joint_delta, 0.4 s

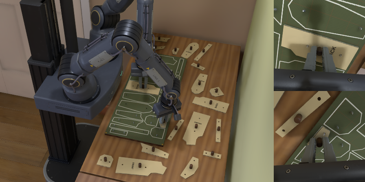R joints -10 46 -10 105 -8 37 59, 430 -144 33, -12 14 -98, -75 -66 0, 14. L joints -33 45 -2 130 -47 22 1, 288 48 33, 0 1 -100, -98 -22 0, 11. Torso joints 528. Base. Camera 612 -1298 1294, -19 71 -68, 97 26 0

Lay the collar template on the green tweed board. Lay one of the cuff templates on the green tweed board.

R497496499502500502502516 L499495502502502502500518 B500500500
